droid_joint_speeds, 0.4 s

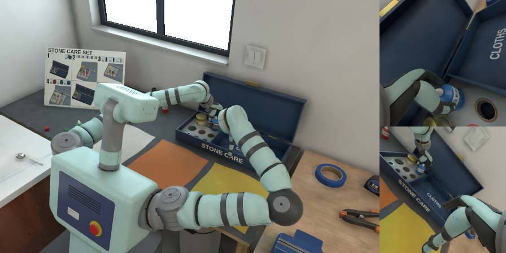R joints 113 100 -56 128 -118 104 -155, 460 -267 172, 0 0 -100, 100 0 0, 81, tips 13 -10 103, 18 89 104, 3 90 105. L joints 113 23 -63 52 93 -83 54, 699 -63 72, 0 0 -100, -91 42 0, 35, tips 13 -14 104, 18 -61 105, 4 -60 105. Torso joints 119. Base. Camera -350 -564 849, 70 43 -57, 54 -84 3

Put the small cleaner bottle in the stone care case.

[0.00, 0.00, 0.00, 0.00, 0.00, 0.00, 0.00, 0.00, 0.000, 0.000, 0.000, 0.000, 0.000, 0.000, 0.000, 0.000, 0.000, -0.04, 0.00, -0.01, 0.03, -0.04, 0.04, 0.01, 0.76, 0.000, 0.000, 0.000, 0.000, 0.000, 0.000, 0.000, 0.000, 0.000, 0.000, 0.000, 0.000, 0.000]
